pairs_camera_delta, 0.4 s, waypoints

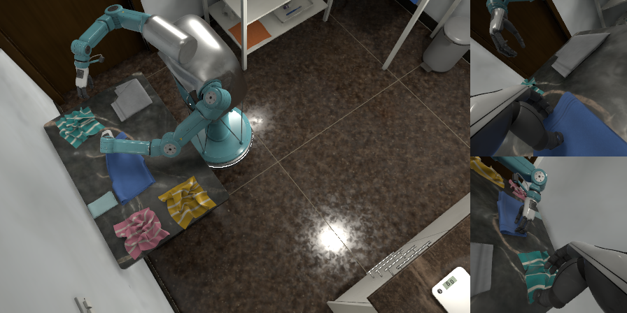R -737 -329 1775, -5 42 91, -24 88 -42, 44, tips 15 17 124, 21 76 125, 4 77 125. L -615 -69 1797, 2 36 93, 58 76 -30, 40, tips 15 -19 124, 21 -75 126, 4 -75 125. Base. Camera 2409, -3 -37 -93

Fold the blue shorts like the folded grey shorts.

R: grip=-1 thumb thumb_x=+0 thumb_y=+0 thumb_z=+0 index index_x=+0 index_y=-1 index_z=+0 middle middle_x=+0 middle_y=+0 middle_z=+0 | L: position x=+1 y=+5 z=+10 rotation rx=+0.3 ry=-0.2 rz=+0.0 grip=+1 thumb thumb_x=+0 thumb_y=+0 thumb_z=+1 index index_x=+0 index_y=+1 index_z=+0 middle middle_x=+0 middle_y=+0 middle_z=+0 | base forward=+0 left=+0 turn_left=+0.0
